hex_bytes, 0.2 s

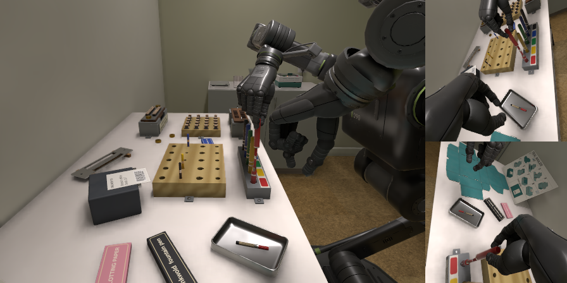R 117 187 577, 0 100 0, -57 0 -82, 2, tips 17 35 124, 16 59 126, 7 45 63, -10 43 56, -22 42 51. L 139 179 339, 0 100 0, 57 0 -82, 5, tips 16 -32 124, 16 -62 125, 7 -43 75, -10 -40 66, -22 -39 60. Base. Camera 402, 0 39 92, 100 -1 0

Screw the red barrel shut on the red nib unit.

7FA7F6802800800800FFF80080080080080080080080080080080080080080080080E7F4803800800800F11800800800800800800800800800800800800800800800800800800
